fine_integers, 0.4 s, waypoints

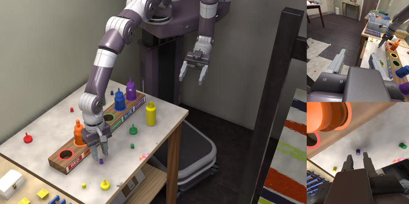R 335 -669 47, 9 -1 -100, 1 100 -1, 31. L 347 -249 211, 51 -82 -27, -85 -53 0, 68. Base. Camera 1171 -1065 997, -62 48 -62, 61 79 0
33504,-66913,4661,132,30488,-117,3061,34712,-24882,21106,18534,-10219,14079,6770,0,0,0

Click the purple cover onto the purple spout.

33753,-66894,1716,126,30415,-89,3061,34721,-24914,21100,18534,-10223,14080,6770,-1,4,1
